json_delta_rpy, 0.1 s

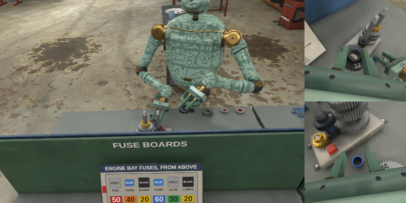R 432 -120 55, 82 -3 -57, -5 -100 -3, 42. L 449 73 230, 66 -49 -57, -59 -81 1, 32. Base. Camera 1419 330 1018, -72 -35 -60, -40 92 -5

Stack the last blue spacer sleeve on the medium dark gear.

{"left": {"position": {"x": 9.8, "y": -18.4, "z": 9.6}, "rotation": {"roll": 0.1, "pitch": 0.0, "yaw": -1.4}, "grip": 0.20}}
